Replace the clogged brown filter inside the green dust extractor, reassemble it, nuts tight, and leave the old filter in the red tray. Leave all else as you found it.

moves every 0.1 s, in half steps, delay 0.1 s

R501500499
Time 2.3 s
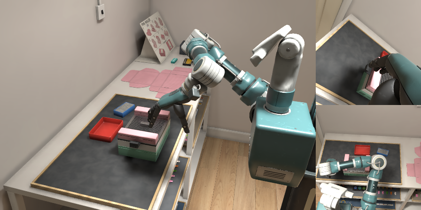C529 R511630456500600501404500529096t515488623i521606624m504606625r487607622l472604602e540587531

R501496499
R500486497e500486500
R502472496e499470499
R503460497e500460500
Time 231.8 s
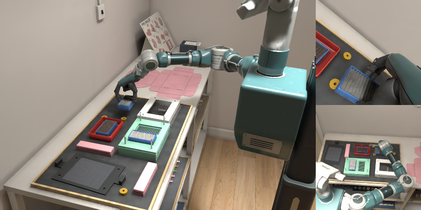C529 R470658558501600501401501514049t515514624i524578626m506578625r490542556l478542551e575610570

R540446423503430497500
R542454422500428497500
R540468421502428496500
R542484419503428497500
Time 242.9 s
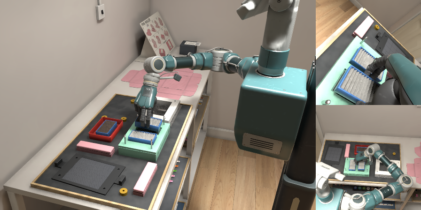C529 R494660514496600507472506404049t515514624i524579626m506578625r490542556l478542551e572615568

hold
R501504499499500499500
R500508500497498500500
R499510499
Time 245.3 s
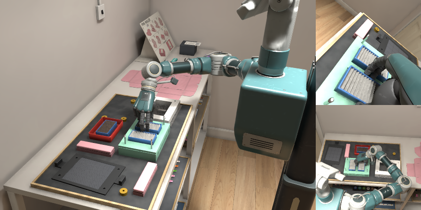C529 R493666514501600497473497404055t515511624i524582625m506580625r490542556l478542551e572619567

R501498499
R501488499m500504500
R502476496t500504500i500497500m500498500r500498510l501497509
R501468499t500503500i500499500m500499500
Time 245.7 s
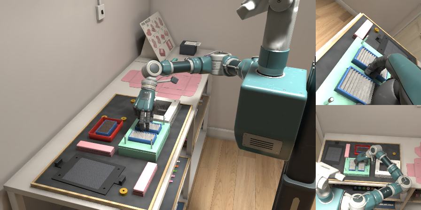C529 R493663514501600497473497404058t515510624i524582625m506584625r490542558l479541552e572618567

R501464504501504499500t500507500i500497500m500496500r500499507l500499506
R501462521503518500500t500503500i500497500m500496500r500500503l500500502
R499460540503534500500t500504500m500498500r500500501
R500464561504550499500t499500500m500498500e549470517
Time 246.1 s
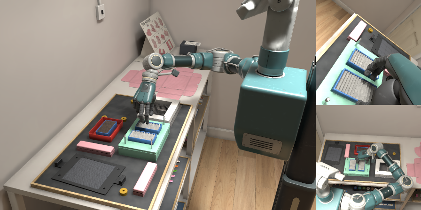C529 R493655519501600498461499408048t515515624i524579626m506579625r490540566l479539559e575614569

R498470574504560499500t500504500i500498500m500498500e558466517
R498480579504564499500t500499500i500499500m500499500
R496492581504564499500t500499500
R496508581504564499500i500501500
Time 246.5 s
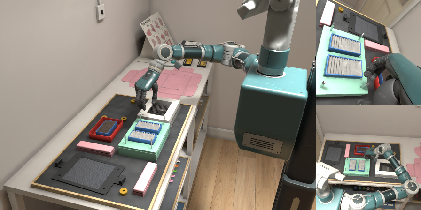C529 R493651537502600500423502436046t515516624i524578626m506578625r490540566l479539559e587609572

R498526579504564496500
R496534578504564496500
R496536578503564497500
R498536579502564496500
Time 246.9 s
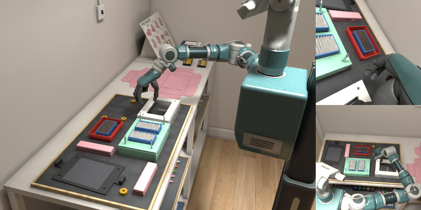C529 R492657555505600500402505479048t515515624i524578626m506578625r490540566l479539559e594608572

R498536576502564496500
R498532568503556497500
R498530554503544497500
R499528537500532497500
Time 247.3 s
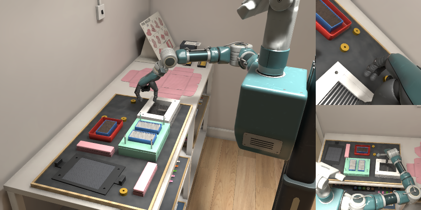C529 R492665570508600498402508521048t515515624i524578626m506578625r490540566l479539559e594610572

R499524523501520499500
R500512508501510499500
hold
hold
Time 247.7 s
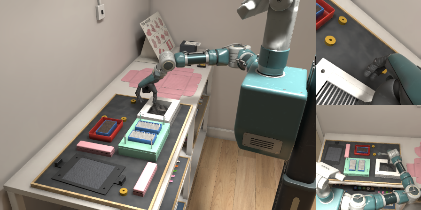C529 R491668573509600497405509530048t515515624i524578626m506578625r490540566l479539559e593611572

R502508496
R502520496e500500500
R501530499
R500530500t500503500i500497500m500498500
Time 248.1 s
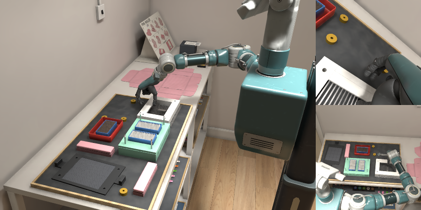C529 R491671573509600497405509530048t515515624i524578626m506578625r490540566l479539559e593611572

R502528496t500504500i500498500
R502518496t500502500i500498500
R502508496t500504500i500498500m500498500
Rt500499500i500499500m500499500
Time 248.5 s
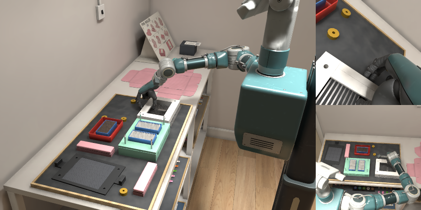C529 R491677573509600497405509530042t515519624i524576626m506576625r490540566l479539559e592613572

R500500497t500499500
Rt500502500i500497500m500498500
Rt500505500i500495500m500495500
Ri500494500
Rt500505500i500494500m500495500
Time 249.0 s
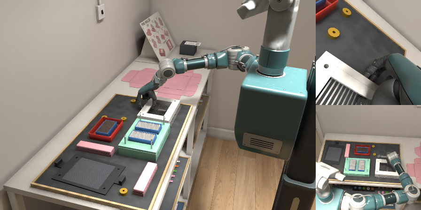C529 R491677573509600497405509530034t515522624i524571626m506571625r490540566l479539559e592613572

Rt500504500i500494500m500495500
Rt500499500i500494500m500495500
Rt500501500i500498500m500499500
Rt500507498i499497499m500499499r500500499
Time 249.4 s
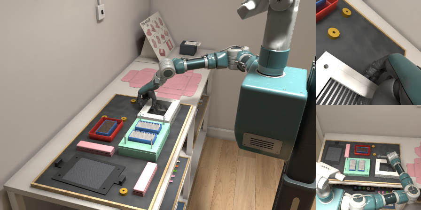C529 R491677573509600497405509530030t515521625i524566626m506567625r490540566l479539559e592613572

Rt501514497i499497499m500498499r500500497l501501498
Rt501516496i499495498m500495498
Rt501513497i499493498r500500497l501500497
R501490499i499492498m500493498r500500497l501500497
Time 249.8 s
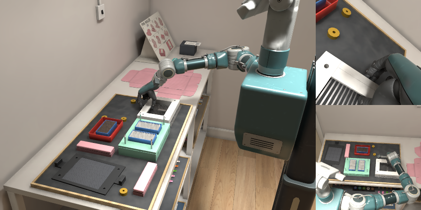C529 R491677573508600497405509530027t515525624i524567626m506568625r490540563l479539557e592613572

R501482499
R500472497r500500497l500500498
R502468496r500501497l500500498
R502476496
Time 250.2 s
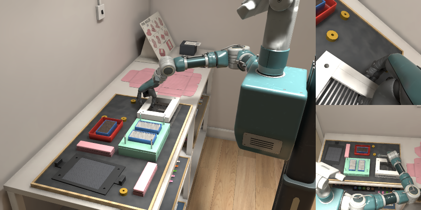C529 R491672573508600497405509530027t515525624i524567626m507567625r490540560l479539554e593612572

Rr500501497l500501498
hold
hold
R499482493m499494498r500501499l500501499
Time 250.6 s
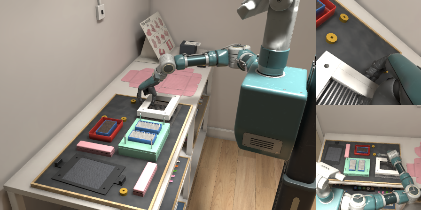C529 R491671573508600497405509530027t515525624i524567626m507567625r490541557l479540552e593611572

R498464486
R495448472
R493438457500498500500
R489426442
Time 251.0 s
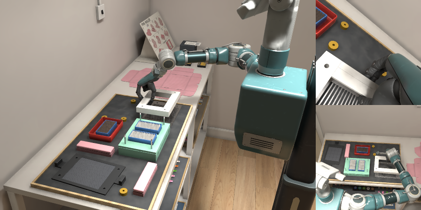C529 R490662568508600498405508529027t515525624i523567626m506567625r490542557l478541551e592609572

R485424429501500501500e473480501
R481446413e466488499
R480474400500498500500e458500496
R478492395500498500500e449508493
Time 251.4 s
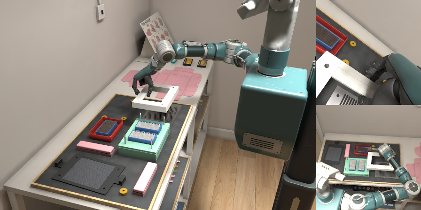C529 R486650550507600498405507529027t515525624i523567626m506567625r490542557l478541551e584607572

R478496395e439508488
R478498395500498503500e440508486
R479498399e441508484
R483498412e440508480
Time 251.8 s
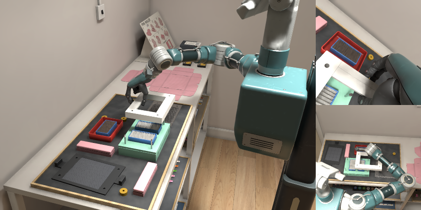C529 R481650528505600498404505528027t515525624i523567626m506567625r490542557l478541551e571609568

R484498422500500500500e445508480
R488502432e455508482
R490504443e461508482
R493510457e471506486
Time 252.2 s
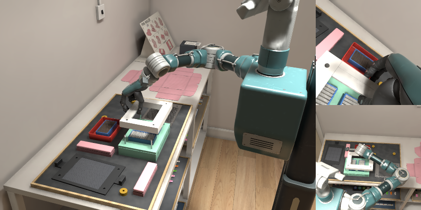C529 R478651513505600498404505528027t515525624i523567626m506567625r490542557l478541551e559610564

R495514472500500500500
R496512484
R500506492
R502504496
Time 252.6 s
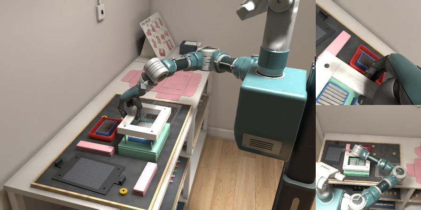C529 R477653509505600498404505528027t515525624i523567626m506567625r490542557l478541551e557612562

hold
hold
hold
R500500497500498500500
R500504497
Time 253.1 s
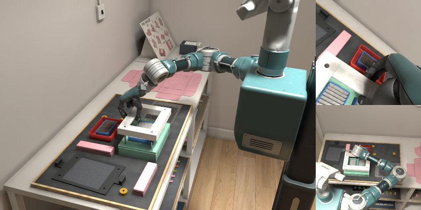C529 R477654509505600498404505527027t515525624i523567626m506567625r490542557l478541551e557612562

R501508499
R501508499
R500506497
R500504497
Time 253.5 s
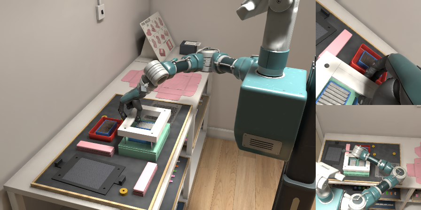C529 R477656510505600498404505527027t515525624i523567626m506567625r490542557l478541551e557613562

R502504496
R502504496
R502504496
hold
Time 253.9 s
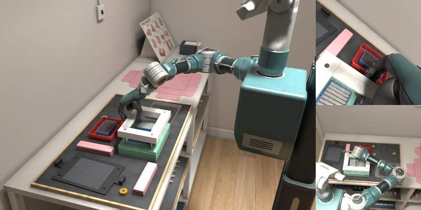C529 R477657509505600498404505527027t515525624i523567626m506567625r490542557l478541551e557614562

hold
hold
R501506499
R501514499
R501526499500500500500
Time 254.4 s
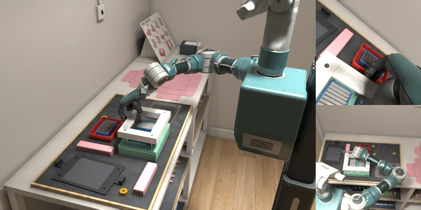C529 R477658509505600498404505527027t515525624i523567626m506567625r490542557l478541551e557614562

R500532497
R500528497
R500522497
R500514497
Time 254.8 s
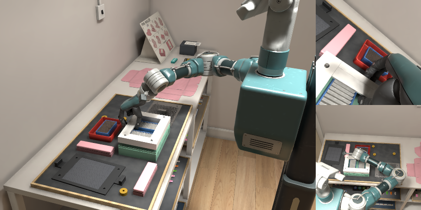C529 R477664509504600498404505527027t515525624i523567626m506567625r490542557l478541551e558617562

R500508497
hold
R503500497
hold
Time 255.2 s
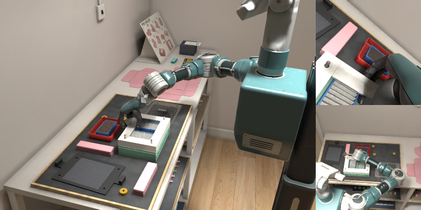C529 R477666509504600498404505527027t515525624i523567626m506567625r490542557l478541551e558618562

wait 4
R500500497
hold
hold
R501502499t500509498i500494498m500495498r500501499
Rt500503500i500498500m500498500
R501500499500500500500t500499500i500501500m500501500r500499500
Rt500499500i500502500m500502500r500499500
Rt500499500i500502500m500503500
Rt500498500i500503500m500503500
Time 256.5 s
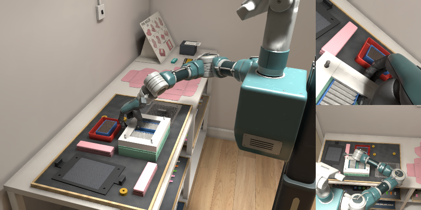C529 R477667509504600498404505527031t515523624i524569625m506569625r490542556l478541551e558618562

Rt500494500i500507500m500506500r500500502l500499501
Rt500494500i500508500m500507500r500499504l501498503
Rt500496500l501499505
Ri500502500r500499506
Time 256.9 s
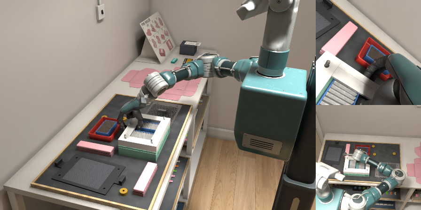C529 R477667509504600498404505527044t515518624i524576626m506576625r490541560l479539554e558618562

Rl500500503
R500488497r500500504
R502476496l500500502
R502466496r500500502
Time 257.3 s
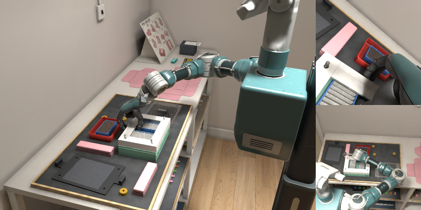C529 R477664509504600498404505527045t515517624i524577626m506577625r490540565l479539558e558618562

R500460497t500503500i500497500m500498500l500500502
R502460493t500508500i500491500m500492500
R500466483t500502500i500499500m500499500e492482500
R500470462501500501500t501506499i500497499m500498499r500500499l501500499e473480489
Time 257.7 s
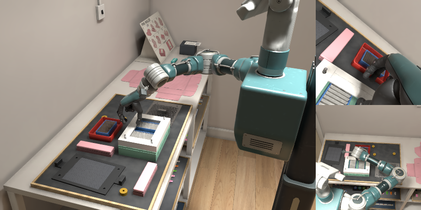C529 R477657508504600498404505527035t515522624i524571626m506572625r490540566l478539559e557615562

R498472439501502501500t500502500i500495500m500497500r499500500l501500500e457490478
R497476415501504501500t500503500i500495500e439500461
R496482399t500502501i500496501m500496501r500500501e429498451
R497498392501502501500t500503500i500498500m500496500
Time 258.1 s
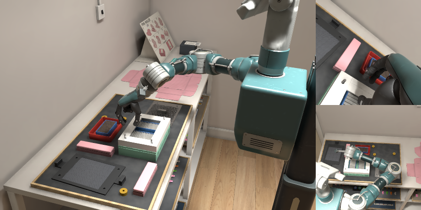C529 R476651491503600499404503529028t515525624i524567626m506569625r490540566l479539559e544612554

R497514395503504503500t500501500m500499500
R499532400t500507499i499496499m500496499r500500498l500500499
R499546402500504503500t500501500i500499500m500499500r499500500l500499500
R497550404t500505499i500497499m500497499r500500499l500500499e453530424
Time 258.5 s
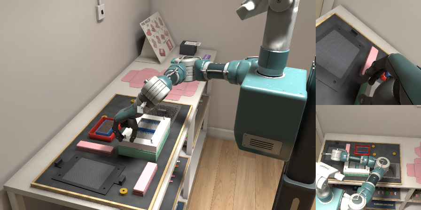C529 R475658469501600500405501531020t515529624i523564625m506566625r490540565l479539559e530618538

R497550407500502503500t500498500i500502500m500500501r500500501l500500501e458526424
R497546418501502501500
R498540433501502501500t500498501
R501532455
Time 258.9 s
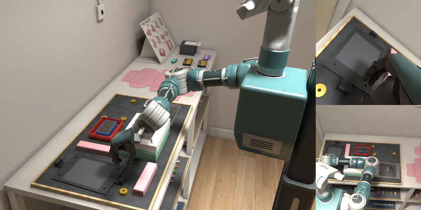C529 R474668452500600500406500533023t515528624i523566625m506566626r490540566l479539560e522623523

R502526473
R502516487
hold
hold
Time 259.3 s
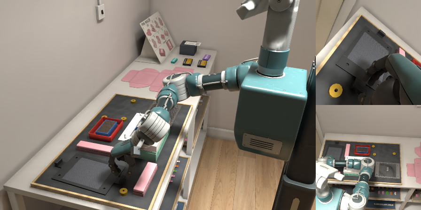C529 R474672448500600500406500533023t515528625i523566625m506566626r490540566l479539560e522626519

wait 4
R500498500
hold
hold
hold
R500508497500502500500
R499516496
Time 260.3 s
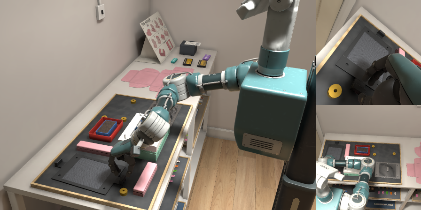C529 R474671448500600500406500533023t515528625i523566625m506566626r490540566l479539560e522626520

R500522497
R501524499t500502500i500498500m500498499
R501520499t500505499i500499500m500497499
R501514499t501511497i500496499m500494498r500500498l500500498
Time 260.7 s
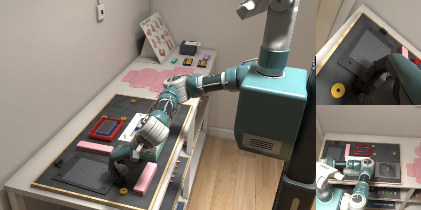C529 R474676448500600500406500534021t515529625i523565625m506565625r490540566l479539560e523628519

R501508499t500502500i500499500m500499500r500500499l501500500
Rt500507498i500496499m500497499r500500499l500500499
Rt501511497i499494499m500496498r500500497l501500497
Rt501514495i499493498m500493497l501500497
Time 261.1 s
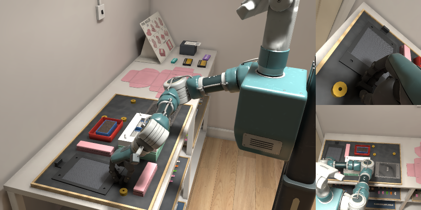C529 R474678448500600500406500534010t515536623i523562625m506561624r490540565l479539559e523629519

Rt501514495i499493498m500492497r500500497
R501498499500502503500t501514495r500500497l500500498
R503496497504502513500t501515495i499492498m499492497l500500498e496492498
R504492496508500520500m499492497r500500497l500500498
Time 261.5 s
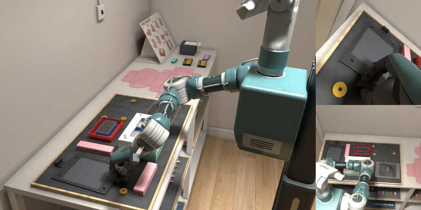C529 R474678448498600500406498534007t515538623i523560624m507560624r490540561l479539555e523628519

R504482496509500524500t502515494i499491497m499491496r500501497l500501498
R506476497509500524500t502515494m500490496l500501498
R506474497508500517500
R503474497504500510500r500501498l500501498
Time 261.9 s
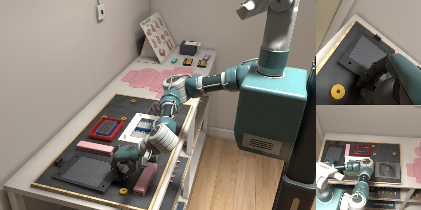C529 R474674448481598507408480534007t516539622i524561625m506561625r490541558l479540553e521627518

R500482497
hold
Rt501514495i498490496m499489495r499502499l500501500
hold
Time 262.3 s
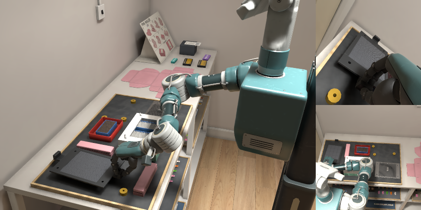C529 R474671448479597508408477533007t516539622i524561625m507561625r490541556l478541551e521626518

R503496500501498501500
R505486509501494501500
R508474520501490501500
R513458534500482500500
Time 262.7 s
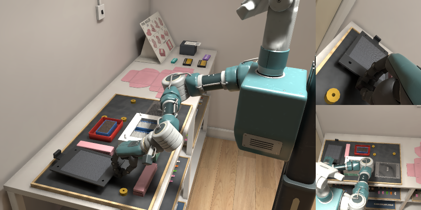C529 R474669449478597507408477530007t516539623i523561625m507561625r490543556l478542551e522624521

R516446546500476500500e526454577
R518434557501470501500e540444592
R521428566501464501500e561442605
R525442576501460501500e587446619
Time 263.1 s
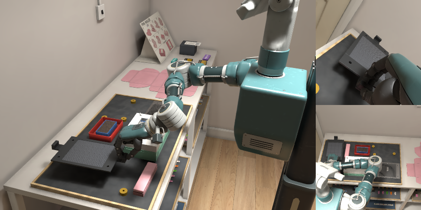C529 R477659459477597504404477515007t516539623i523561625m507560625r490543556l478542551e527616535

R526464583501456501500e611454618
R527484587500452500500
R528496591500450500500
R528502591499450501500
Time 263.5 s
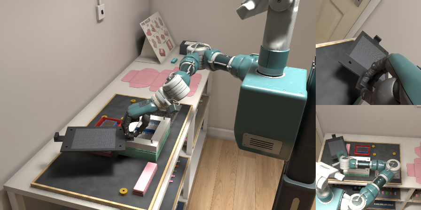C529 R483650479477597496405476478007t516539623i523561625m507560625r490543556l478542551e558605564

R527502587499452501500e629458552
R522500576499460501500
R515498560499468501500
R514500550500470500500
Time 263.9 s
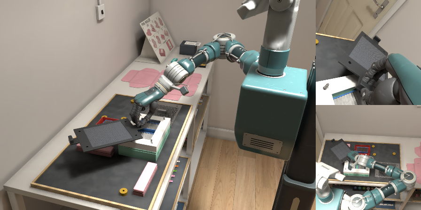C529 R489650497478597487418475449007t516539623i523561625m507560625r490543556l478542551e579596571

R515502551500472500500e544486506
R517500553499470501500e540510504
R517500553499470501500
R518500554499466501500
